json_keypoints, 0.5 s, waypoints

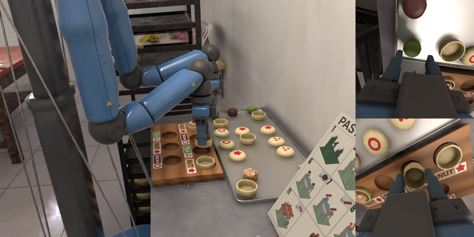R 346 -49 78, 0 0 -100, -26 -97 0, 47. L 425 253 61, 0 0 -100, 0 -100 0, 50. Base. Camera 242 -934 544, 3 91 -40, 100 -6 -7
{"right": {"points": [345.7, -48.8, 198.0, 354.3, -16.5, 78.0, 337.2, -81.4, 78.1]}, "left": {"points": [425.0, 252.7, 181.1, 425.2, 217.3, 61.1, 425.1, 287.7, 61.0]}, "base": [0.0, 0.0, 0.000]}

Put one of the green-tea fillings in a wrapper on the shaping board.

{"right": {"points": [337.2, -38.8, 193.3, 345.6, -7.4, 73.5, 329.1, -69.1, 73.2]}, "left": {"points": [430.7, 260.1, 177.8, 431.2, 225.1, 57.7, 431.1, 295.5, 57.8]}}
